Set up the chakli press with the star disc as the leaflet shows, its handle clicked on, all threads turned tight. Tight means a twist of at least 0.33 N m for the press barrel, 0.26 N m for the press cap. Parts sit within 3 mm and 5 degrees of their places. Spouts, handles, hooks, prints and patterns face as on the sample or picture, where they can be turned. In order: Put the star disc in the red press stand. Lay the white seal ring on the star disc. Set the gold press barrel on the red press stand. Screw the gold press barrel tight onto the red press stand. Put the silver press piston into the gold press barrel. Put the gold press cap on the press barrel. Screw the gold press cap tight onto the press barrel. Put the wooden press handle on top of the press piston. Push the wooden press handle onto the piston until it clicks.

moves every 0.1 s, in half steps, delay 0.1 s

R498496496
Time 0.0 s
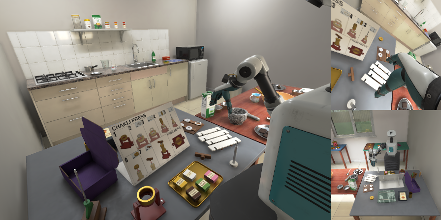C524 R561579434500600500451500587096t515488623i521606624m504606625r487607622l472604602e623589399

B500498503
B499492512
B499484525
B499476538
B498469548
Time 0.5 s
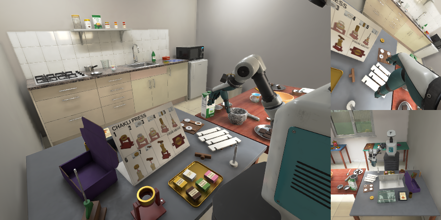C524 R558579434500600500447500585096t515488623i521606624m504606625r487607622l472604602e623589402

B498463557
B499457566
R500496498 B499453573
B499451578
B499450579
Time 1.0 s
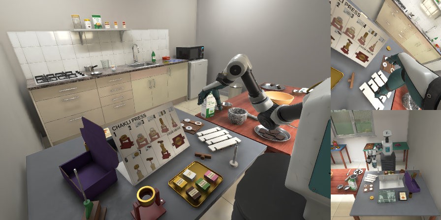C524 R548579440500600500428500570096t515488623i521606624m504606625r487607622l472604602e619589422

B499449580
B499451576
B499453573
B499457567
B499463558
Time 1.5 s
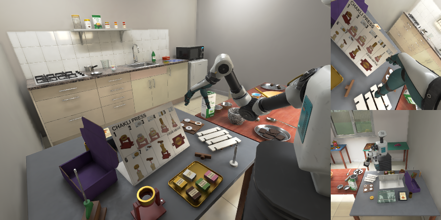C524 R533579443500600500412500547096t515488623i521606624m504606625r487607622l472604602e605589446

B498469549
B498476538
B499483527
B500491514
hold
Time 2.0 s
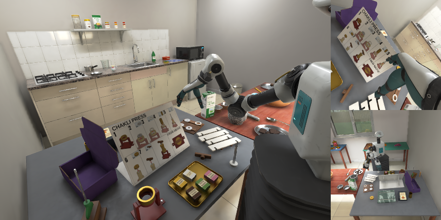C524 R525579443500600500406500534096t515488623i521606624m504606625r487607622l472604602e595589457

hold
hold
hold
hold
hold
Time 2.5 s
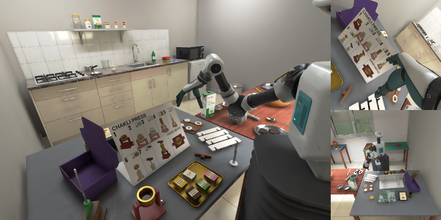C524 R525579443500600500406500533096t515488623i521606624m504606625r487607622l472604602e595589458

hold
hold
hold
R502488498e506490504
R502474498e506476502
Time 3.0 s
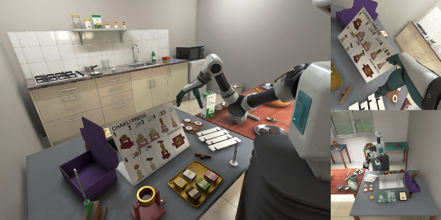C524 R525579443500600500406500533096t515488623i521606624m504606625r487607622l472604602e595589458

R502458498e508462500
R502448496e506452496
R502440496e504448496
R500440496e502446498
R500444498e506448498
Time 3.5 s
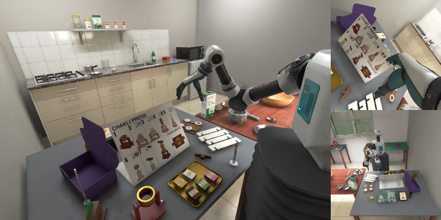C524 R525568443500600500406500533096t515488623i521606624m504606625r487607622l472604602e594580457

R500448498e508450498
R500450498e510452497
R500452496e510452497
R502452496e510452499
R502452496e510454499
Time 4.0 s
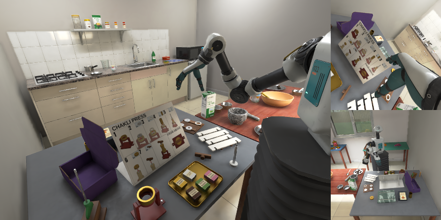C524 R525555443500600500406500533096t515488623i521606624m504606625r487607622l472604602e595568455

R502452496e508452500
R500452496e508452500
R500452498e508452502
R500454498e508454502
R500462498e512458501
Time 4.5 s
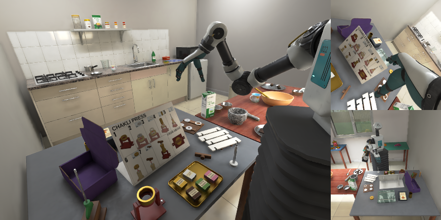C524 R525544443500600500406500533096t515488623i521606624m504606625r487607622l472604602e595556454

R500474496e514468501
R502486496
hold
hold
hold
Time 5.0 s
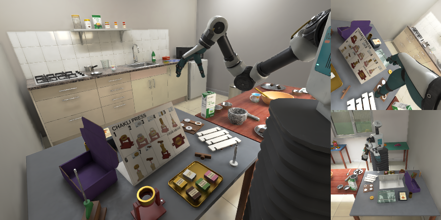C524 R525540443500600500406500533096t515488623i521606624m504606625r487607622l472604602e597550454

hold
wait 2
R500496496
R500498494498498500500
R501498490496498500500
R501500488494498502500
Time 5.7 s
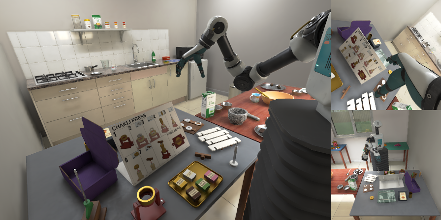C524 R525540443500600499406500533096t515488623i521606624m504606625r487607622l472604602e596550454

R501500484492498502500
R501502480490496503500
R503502478486494501500
R503504476484494501500
R504504472482494503500
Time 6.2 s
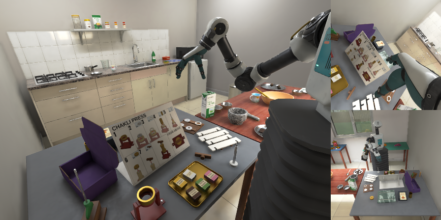C524 R525541439499600492405501530096t515488623i521606624m504606625r487607622l472604602e598551454

R504502468480494503500
R506502466478494503500
R508500463476494501500
R510500461472494502500
R512496459468496502500
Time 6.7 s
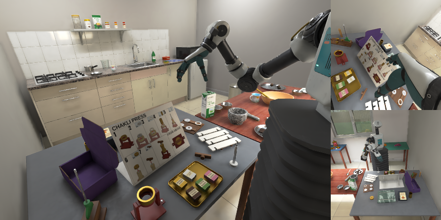C524 R526543432498597475403504525096t515488623i521606624m504606625r487607622l472604602e602552455

R514494459466496500500
R516490457462496500500
R516486457460496498500
R517482455456496497500
R520476457454498495500
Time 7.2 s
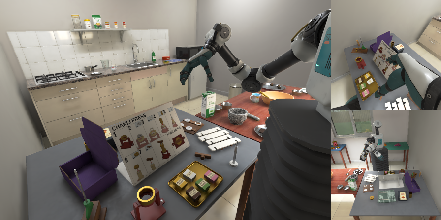C524 R530541421499585447402510519096t515488623i521606624m504606625r487607622l472604602e608554456

R522470461450500493500
R522464465447500491500
R522458471443502489500
R521452475441502487500
R519448483439504485500
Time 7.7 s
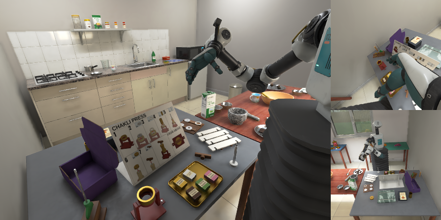C524 R535533411503555416403523511096t515488623i521606624m504606625r487607622l472604602e615555456

R518442493435506482500
R514438503433508478500
R511436515430508476500
R505434526426508474500
R500436540424508472500
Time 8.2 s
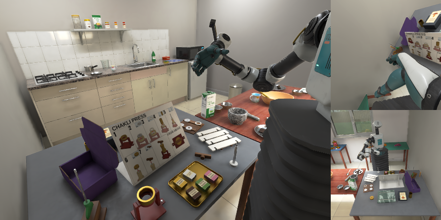C524 R539517410503503400409541499096t515488623i521606624m504606625r487607622l472604602e623554458

R493438554424510468500
R488444569422510464500
R485452581420510463500
R479462593418510461500
R476472604418510461500
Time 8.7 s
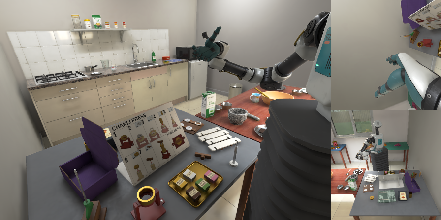C524 R537501426487443419421556473096t515488623i521606624m504606625r487607622l472604602e632553459

R472484612415510459500
R471496618411508459500
R471506620410506461500
R473514620408504461500
R475522616408502463500
